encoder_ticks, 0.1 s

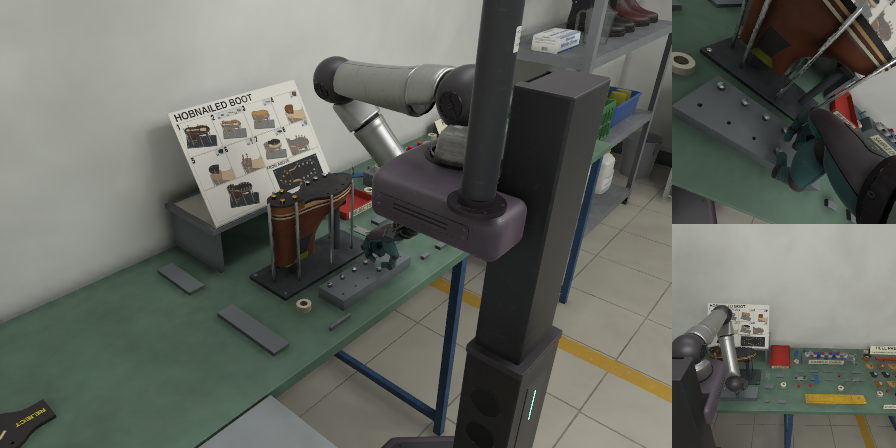R joints 5 96 -18 120 -17 -78 13, 319 -92 46, 4 0 -100, 100 1 4, 9, tips 18 30 107, 18 64 108, 7 43 74, -10 40 66, -21 39 60. Torso joints 940. Base. Camera -424 847 846, 60 -63 -49, -73 -69 0
2104,3142,1838,3408,1859,1166,2197,9,18,30,107,18,64,108,7,43,74,-10,40,66,-21,39,60,940,0,0,2048

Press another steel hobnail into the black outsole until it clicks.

2108,3163,1844,3382,1866,1170,2194,4,18,35,107,19,59,108,7,43,74,-10,40,65,-21,39,60,940,0,0,2048
